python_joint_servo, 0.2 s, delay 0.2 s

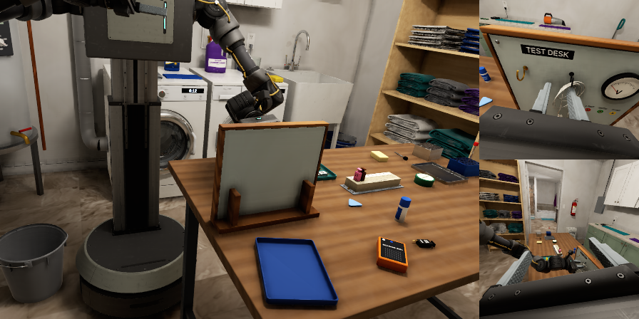R joints 71 35 -50 144 -40 -25 -93, 401 16 492, 28 96 -7, 91 -24 32, 110. L joints 30 33 -55 103 38 -53 -157, 669 273 174, 95 11 -31, 8 -99 -13, 31. Torso joints 802. Base. Camera 1404 -159 493, -84 38 -39, 37 92 11
right.servo_j([1.241, 0.613, -0.879, 2.510, -0.701, -0.428, -1.630])
right.gripper.move(0.110)
left.servo_j([0.518, 0.580, -0.954, 1.801, 0.666, -0.934, -2.734])
left.gripper.move(0.031)
torso.move(0.802)
base.move(0.000, 0.000, 0.000)

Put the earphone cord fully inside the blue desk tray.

left.servo_j([0.527, 0.573, -0.946, 1.773, 0.631, -0.922, -2.707])
